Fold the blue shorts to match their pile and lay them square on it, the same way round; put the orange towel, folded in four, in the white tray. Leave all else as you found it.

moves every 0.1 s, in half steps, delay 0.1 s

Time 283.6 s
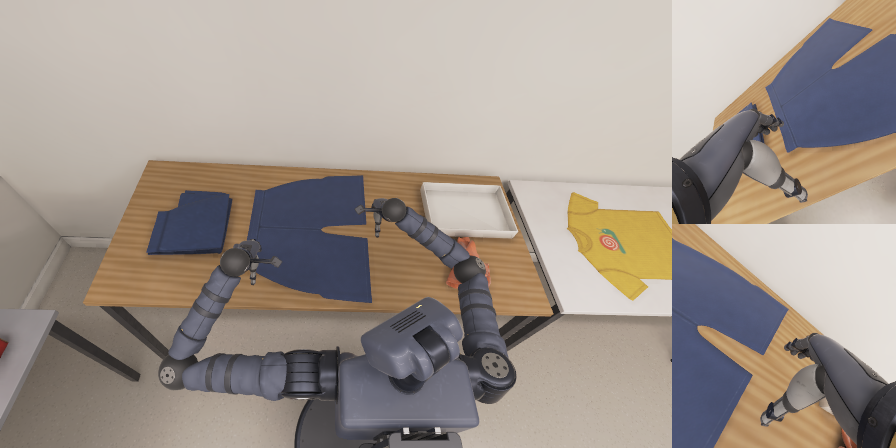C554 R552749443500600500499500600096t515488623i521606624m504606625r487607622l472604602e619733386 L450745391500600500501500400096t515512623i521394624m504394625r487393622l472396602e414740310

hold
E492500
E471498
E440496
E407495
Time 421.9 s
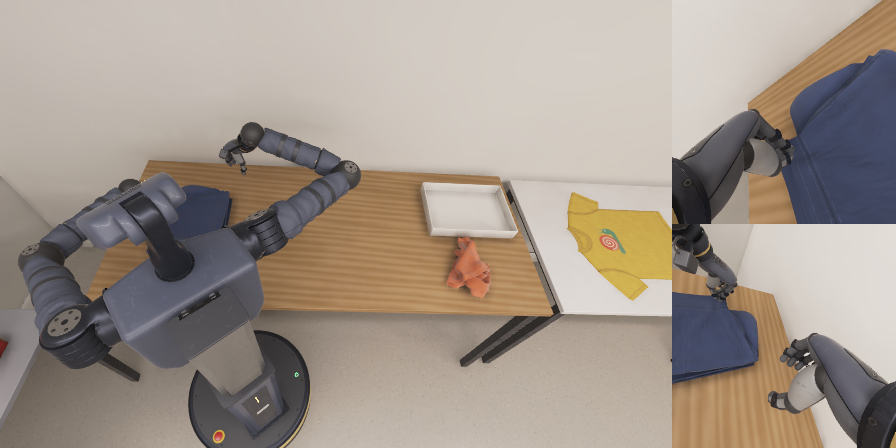C554 R425723478501600500425501566050t515514625i521579626m504580625r487580622l472582609e520695446 L349767467500600500510500401000t514460624i522451625m504450625r487449622l472447609e319711370

L499514520t501490497i499504498m501505499r500504500l500504500
L500514521t503476490i499512495m501508497
L499512523t506464480i498519490m501511494
L500510521t506464479m501510494
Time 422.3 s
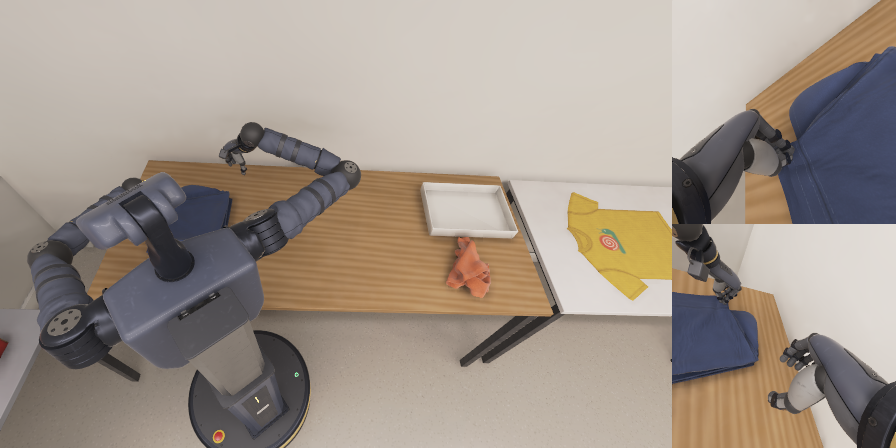C554 R425723478501600500425501566050t515514625i521579626m504580625r487580622l472582609e520695446 L349770472499600500510500401000t514459623i523453624m504452625r487452622l472450609e322712373

L500510518t506468481i495515492
L499508517t507470483i497517491
L498506515500500500500t508470483
Lm503511494
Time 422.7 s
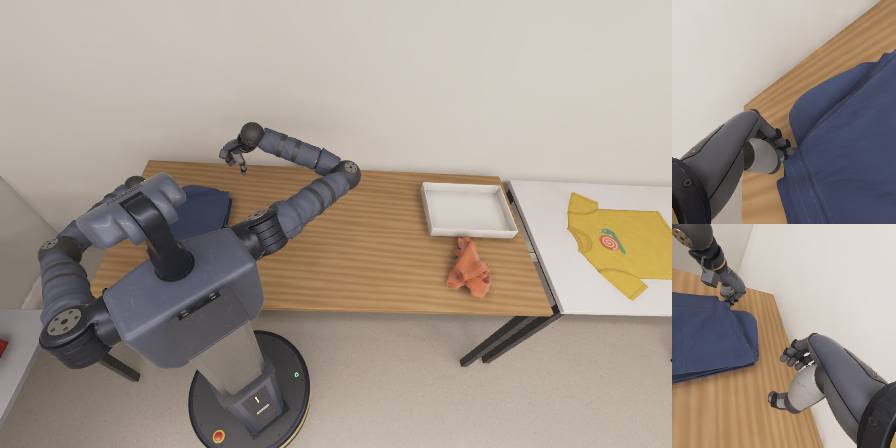C554 R425723478501600500425501566050t515514625i521579626m504580625r487580622l472582609e520695446 L349773476500600500510500401000t512451621i521454624m502451625r487453622l472451609e327713376

hold
Li497518490m503512494
hold
hold
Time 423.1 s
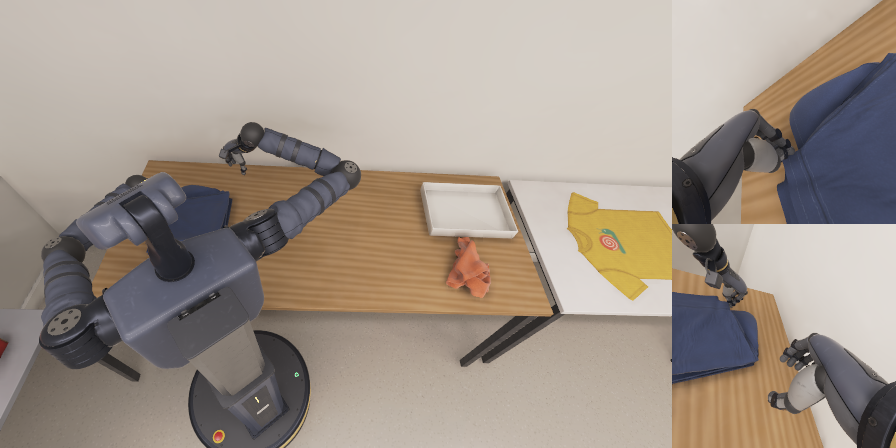C554 R425723478501600500425501566050t515514625i521579626m504580625r487580622l472582609e520695446 L349773477500600500510500401000t513451621i522454624m504450626r487453622l472451609e328713377

L501492513t506481490i498510495m503507496r500495500l499496501
L500484527t503506500i501492501m502491499r500487501l498485502
L500476524t502526503i500478502m501480500r499475501l499477501
L501474510t502528504i499476502m500481501r500481500l502478499
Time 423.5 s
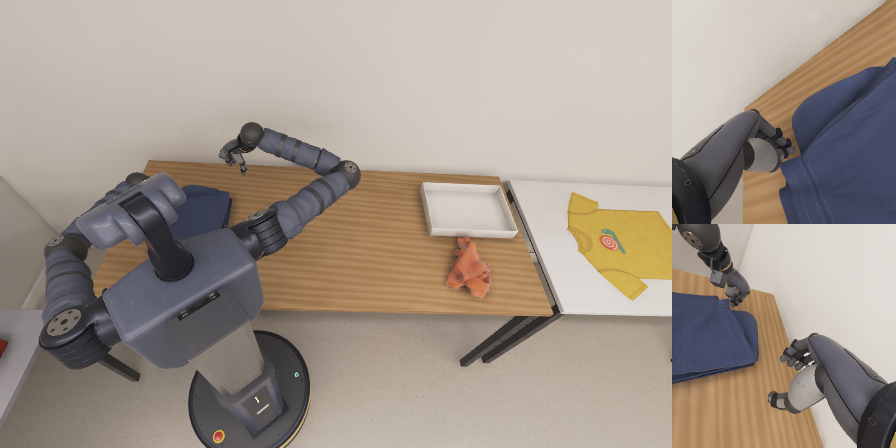C554 R425723478501600500425501566050t515514625i521579626m504580625r487580622l472582609e520695446 L348771480500600500510500401000t514450621i523453624m503449625r487448622l471445610e330712379

L499470496t502526504i500483501m501486500r501490499e489478499
L498464486i499490500m501491500r501493499
L497458476
L498456470
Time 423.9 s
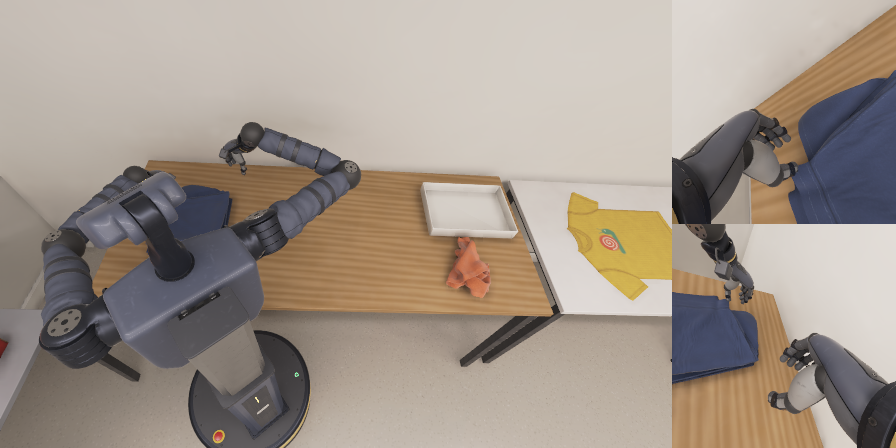C554 R425723478501600500425501566050t515514625i521579626m504580625r487580622l472582609e520695446 L348765480500600500510500401035t515479625i522429626m504429625r488429622l473424609e328708379

L499452466
L500452460
L497452457
L497456457499498498500
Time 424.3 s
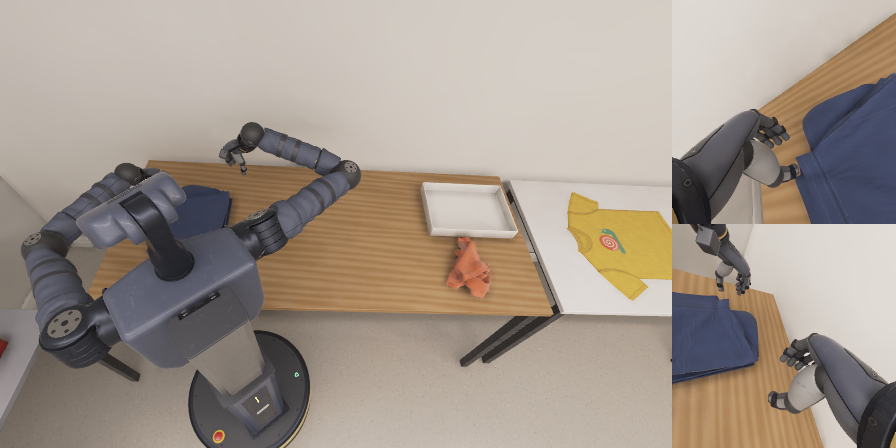C554 R425724478501600500425501566050t515514625i521579626m504580625r487580622l472582609e520695446 L348756474500600501510501401039t515480625i521426626m504426626r488425622l473423609e321704373

L497458457499494498500
L496460456500492500500
L494462454500492500500e472476471
L494462454497494500500e474476470
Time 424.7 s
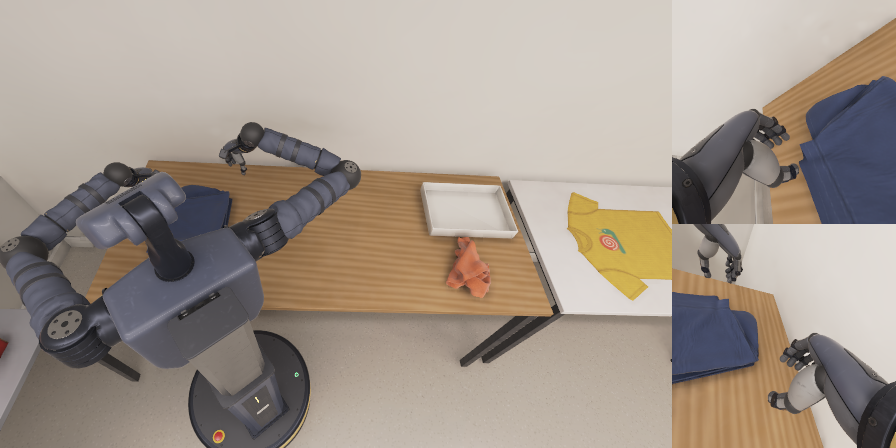C554 R425724478501600500425501566050t515514625i521579626m504580625r487580622l472582609e520695446 L347746463500600501514501401040t515480625i521426626m504426626r488425622l473423609e314700367

L495466451497494500500e475478469
L493468453500494500500
L494470454500494500500
L494474454499494498500
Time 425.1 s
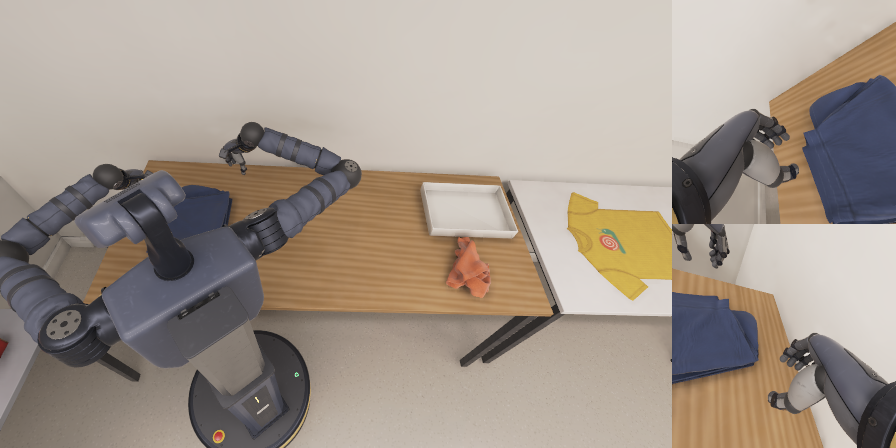C554 R425723478501600500425501566050t515514625i521579626m504580625r487580622l472582609e520694445 L346738453500600501519501402040t515480625i521426626m504426626r488425622l473423609e308695360

L494474457499494498500
L493478458498494501500
L494480460498494501500
L494482460500496500500
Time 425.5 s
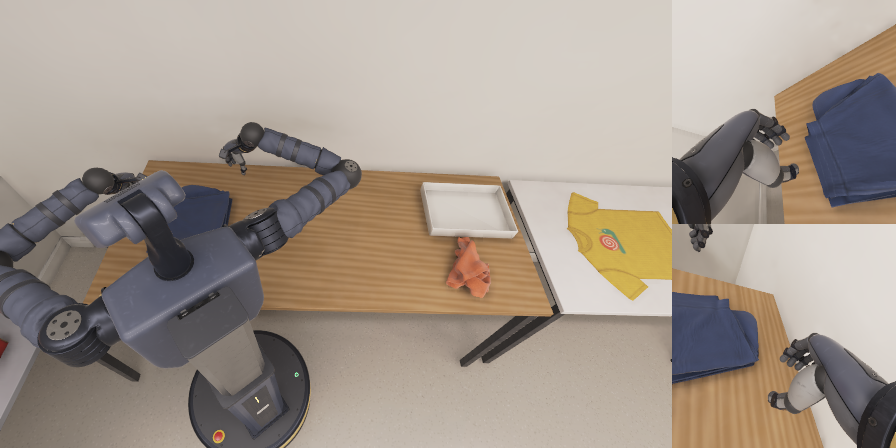C554 R425724478501600500425501566050t515514625i521579626m504580625r487580622l472582609e520694445 L345732444500600500524500403040t515480625i521426626m504426626r488425622l473423609e304693354

L493484461500496500500
L494486463500496500500
L497492476
hold
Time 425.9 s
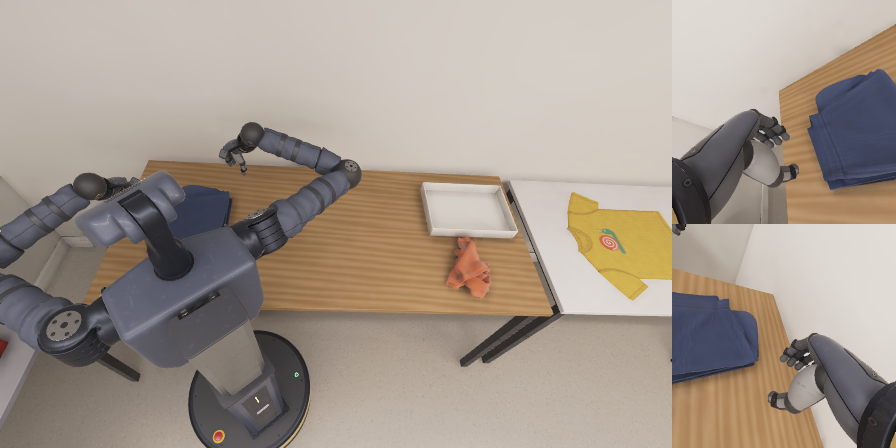C554 R425723478501600500425501566050t515514625i521579626m504580625r487580622l472582609e520694445 L343729435499600501527501404040t515480625i521426626m504426626r488425622l473423609e301692347

hold
hold
hold
B500500505
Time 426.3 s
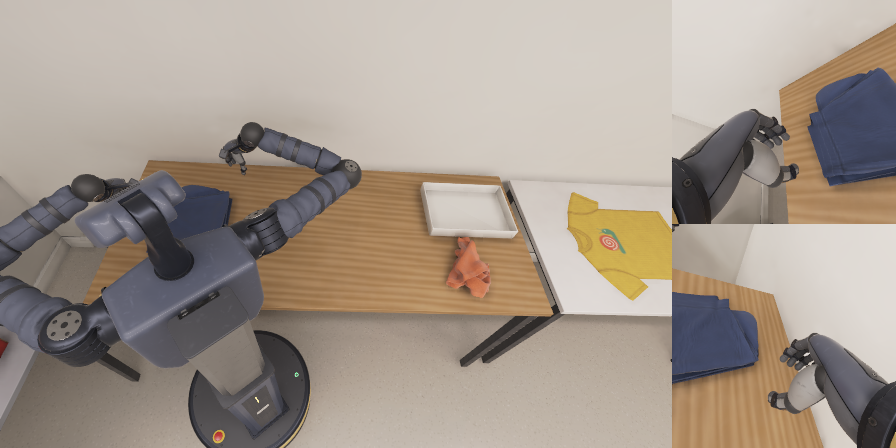C554 R425724478501600500425501566050t515514625i521579626m504580625r487580622l472582609e520694445 L343729434500600501527501404040t515480625i521426626m504426626r488425622l473423609e301692347

B500500516
B500500531
R496500498 L496500498499498498500 B500500544
L495500497 B500500554
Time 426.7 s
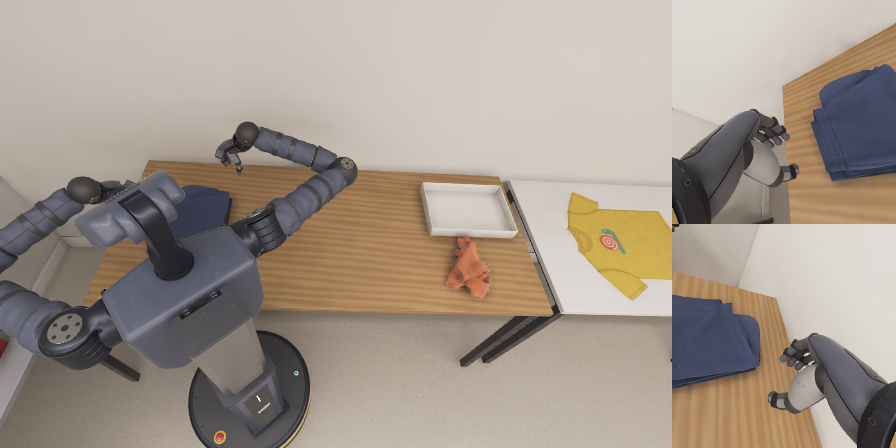C554 R419724478500600500422501562050t515514625i521579626m504580625r487580622l472582609e515694449 L340729430499600500531501405040t515480625i521426626m504426626r488425622l473423609e300691341

B500500563
B500500570
R499500498 B500500574
L499500498 B500500575
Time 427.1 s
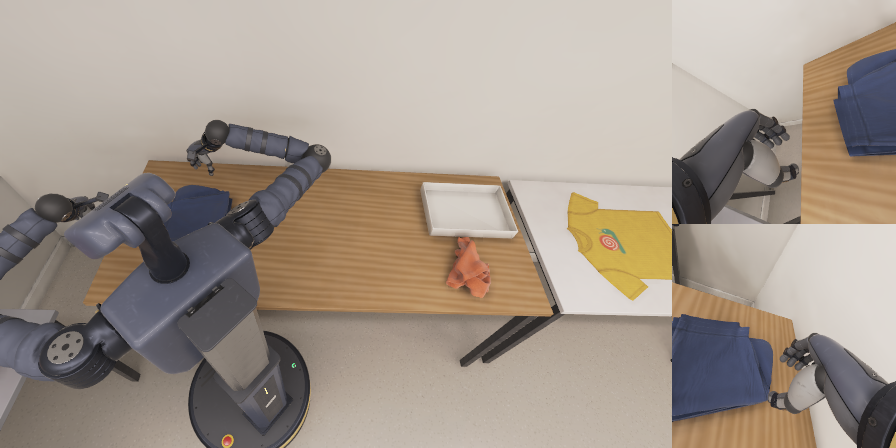C554 R397724474501600500413501549050t515514625i521579626m504580625r487580622l472582609e492694463 L325729415500600500546500411040t515480625i521426626m504426626r488425622l473423609e301691317

B500500575
B500500571
B500500565
B500500557
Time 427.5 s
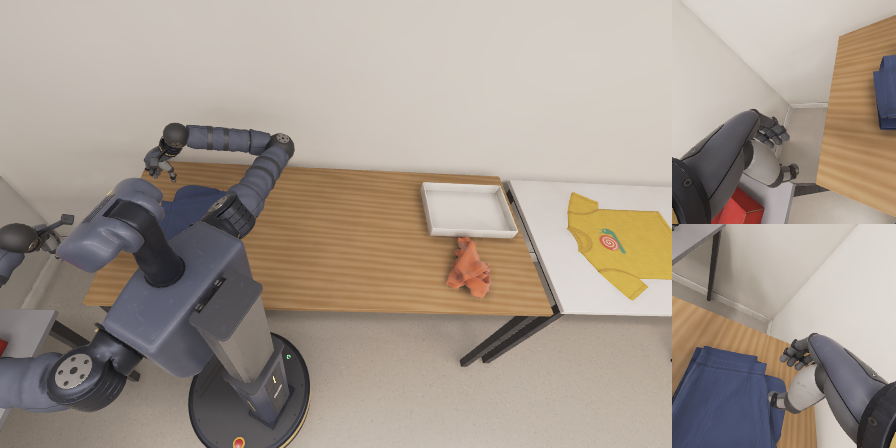C554 R363724460501600500403501526050t515514625i521579626m504580625r487580622l472582609e462694473 L309729385500600500567500426040t515480625i521426626m504426626r488425622l473423609e309691288

B500500547
B500500535
R502498502 L502500502 B500500522
B500500509
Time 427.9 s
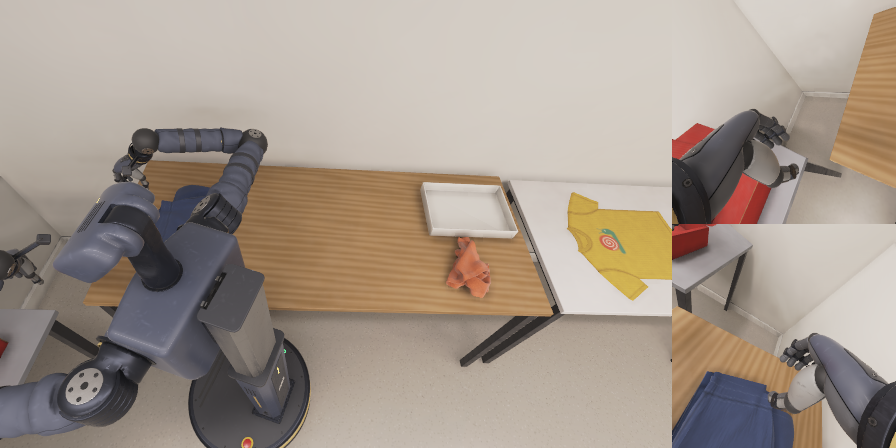C554 R345724449501600500401501512050t515514625i521579626m504580625r487580622l472582609e442694476 L303729367500600500577500436040t515480625i521426626m504426626r488425622l473423609e317691271

R504500504 L502498504 B496500501
B489500499
B481500500
B474500500
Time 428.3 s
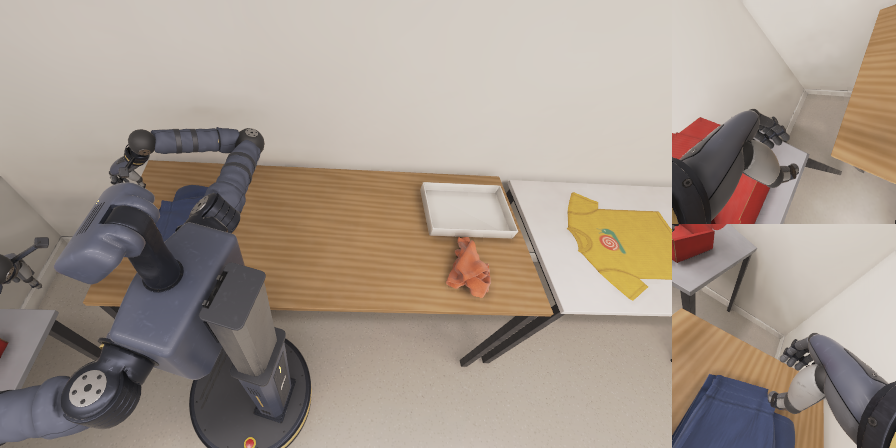C554 R345724448501600500401501510050t515514625i521579626m504580625r487580622l472582609e442694476 L304729365501600500578499438040t515480625i521426626m504426626r488425622l473423609e320691269

B467500500
B460500500
B454500500
B448500500
